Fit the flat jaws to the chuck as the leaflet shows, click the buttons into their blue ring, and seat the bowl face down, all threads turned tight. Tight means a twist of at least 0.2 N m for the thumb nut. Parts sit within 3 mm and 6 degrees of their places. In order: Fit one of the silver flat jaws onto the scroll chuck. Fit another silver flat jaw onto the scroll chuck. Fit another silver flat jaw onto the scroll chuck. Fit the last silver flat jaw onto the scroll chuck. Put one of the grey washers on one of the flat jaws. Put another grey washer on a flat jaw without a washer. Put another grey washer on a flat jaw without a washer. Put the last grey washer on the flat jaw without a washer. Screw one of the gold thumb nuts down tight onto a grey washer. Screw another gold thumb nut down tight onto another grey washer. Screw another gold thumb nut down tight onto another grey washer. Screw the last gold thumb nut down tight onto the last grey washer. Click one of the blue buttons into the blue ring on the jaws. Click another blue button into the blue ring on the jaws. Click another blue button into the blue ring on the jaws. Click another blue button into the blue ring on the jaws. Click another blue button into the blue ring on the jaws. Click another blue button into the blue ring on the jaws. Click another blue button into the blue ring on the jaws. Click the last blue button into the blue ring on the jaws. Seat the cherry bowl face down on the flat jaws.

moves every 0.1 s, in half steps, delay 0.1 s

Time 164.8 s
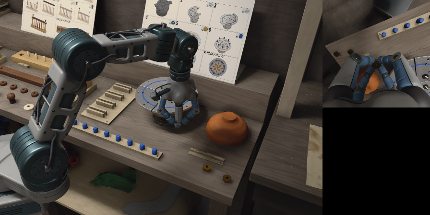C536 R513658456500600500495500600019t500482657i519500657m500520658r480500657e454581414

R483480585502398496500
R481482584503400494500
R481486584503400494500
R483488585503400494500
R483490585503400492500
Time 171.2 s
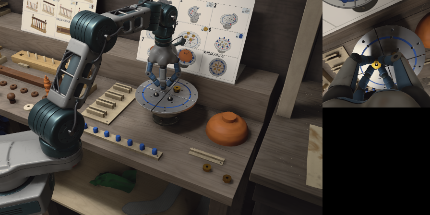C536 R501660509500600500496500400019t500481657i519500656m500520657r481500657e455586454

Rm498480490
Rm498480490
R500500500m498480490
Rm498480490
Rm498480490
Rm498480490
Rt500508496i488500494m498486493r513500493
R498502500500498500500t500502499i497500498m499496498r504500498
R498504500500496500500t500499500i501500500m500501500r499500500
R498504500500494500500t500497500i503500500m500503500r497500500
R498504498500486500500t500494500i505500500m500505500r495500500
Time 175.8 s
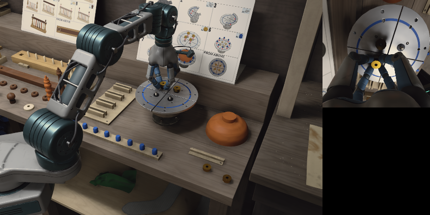C536 R501660508500600500413500450025t500477658i522500658m500522658r477500657e459593450

R500500500500504500500t500500499i500500499m500499499
R500500500500510500500t500505498i493500497m500493497r505500498
R500500500500542500500t500512494i483500491m500483491r514500492
R500500500500578500500t500515494i478500489m500479489r518500490
R500500500500602500500t500514493i478500488m500478488r519500489
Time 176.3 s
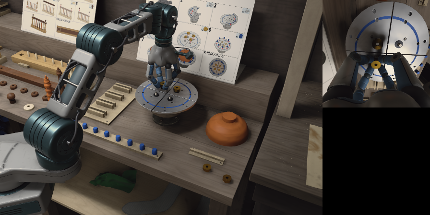C536 R501660508500600500405500470022t500479657i520500658m500520658r479500657e459593450

R500498500500610500500t500515493i476500487m500476487r521500489e498498500
R500498500500612500500t500517491i474500485m500474485r524500487
R500498498500612500500i473500484m500473484r524500486
R500498498500612500500
R500498498500614500500
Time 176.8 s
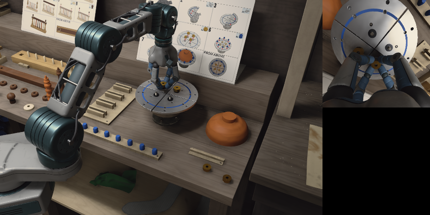C536 R501660508500600500422500563020t500480657i519500657m500519657r480500657e458592450

R500498498500614500500e500498500
R500498498500612500500
R500498498500612500500
R500498498500614500500
R500498498500614500500
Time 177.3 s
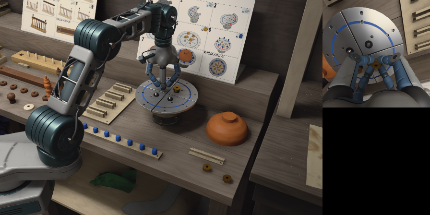C536 R501660509500600500513500599020t500480657i519500657m500519657r480500657e458590451

R500498498500612500500
R500496498500612500500
R498496498500612500500
R498498498500612500500e500500500
R498496498500612500500
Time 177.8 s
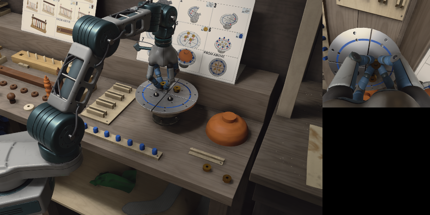C536 R501660509501600500591500541020t500480657i519500657m500519657r480500657e457588452

R498496498500612500500
R498496498500614500500
R498496498502612500500
R498496498502612500500
R498496498500612500500
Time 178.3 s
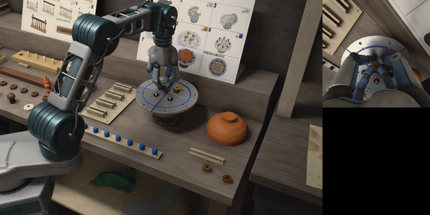C536 R501660509500600500583500444020t500480657i519500657m500519657r480500656e456587452

R498496498500612500500
R498496498500612500500
R498496498500606500500
R498496500500568500500
R498496500500526500500
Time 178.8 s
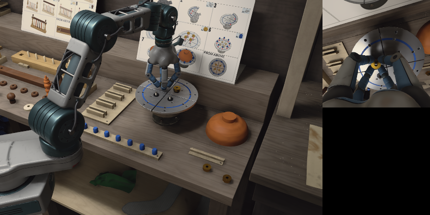C536 R501660508500600500501500400020t500480657i519500657m500519657r480500656e455585454

hold
Rt500515493i476500486m500475486r522500488
Rt500513494i478500487m500477487r520500489
Rt500507497i488500494m500488494r510500495
R498496500500498500500t500501500i499500500m500499500r501500500
R498496500500496500500t500498500i502500500m500502500r498500500
R498498500500494500500t500496500i504500500m500504500r496500500
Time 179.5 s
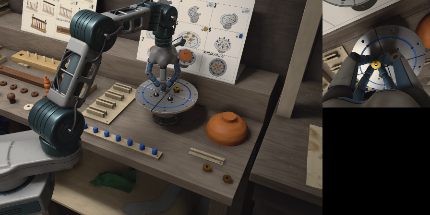C536 R501660508500600500497500400023t500479658i521500658m500520658r479500657e455585454

R500498500500472500500t500497499
R500500498500436500500e507508493
R500502498500406500500t500499500i502500500m500503500
R500502498500394502500
R500500500500390502500t500499501i502500500r499500501
